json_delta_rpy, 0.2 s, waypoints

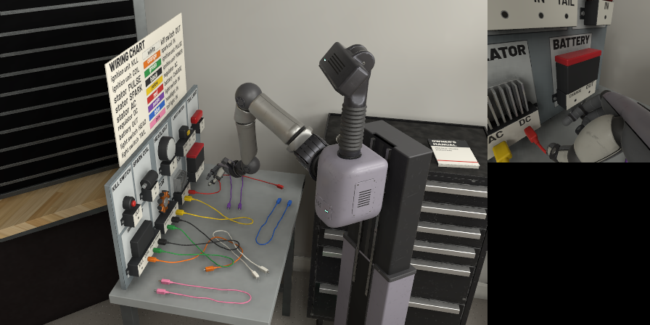R 287 -543 104, 73 -16 -66, -20 -98 1, 16, tips 12 19 104, 13 60 105, 5 36 62, -8 34 55. Base. Camera 836 1043 1122, -35 -80 -49, -91 40 -1

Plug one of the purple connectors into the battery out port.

{"arm": {"position": {"x": -58.5, "y": 6.0, "z": -30.7}, "rotation": {"roll": 0.1, "pitch": -3.6, "yaw": 41.6}, "thumb": {"thumb_x": 0.1, "thumb_y": 0.0, "thumb_z": 0.0}, "index": {"index_x": -0.1, "index_y": 0.0, "index_z": -0.5}, "middle": {"middle_x": -0.2, "middle_y": 0.1, "middle_z": 0.1}}, "base": {"forward": -0.1, "left": 0.1, "turn_left": 0.0}}
